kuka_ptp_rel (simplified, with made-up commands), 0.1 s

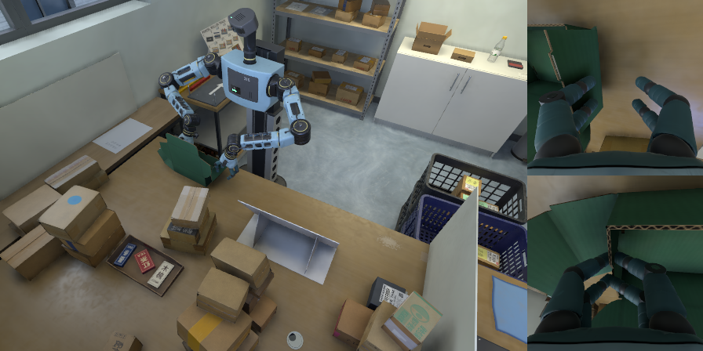R joints 62 48 -91 116 37 -80 -14, 458 -176 60, 41 -14 -90, 3 99 -14, 0, tips 18 -8 131, 19 5 130, -19 -2 124, -19 -9 132. L joints 73 51 -89 106 83 -67 -32, 453 135 105, 5 -27 -96, -5 96 -28, 52, tips 18 34 131, 19 -33 131, -19 -34 131, -19 34 131. Torso joints 688. Base. Camera 1253 863 1186, -59 -37 -72, -55 83 3

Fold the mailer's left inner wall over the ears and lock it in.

R: PTP_REL {A1 0.03, A2 0.02, A3 0.03, A4 0.02, A5 0.05, A6 -0.02, A7 -0.03}
L: PTP_REL {A1 -0.75, A2 -2.17, A3 -0.43, A4 -0.45, A5 -3.43, A6 2.80, A7 3.09}
L: GRIP(56.8)
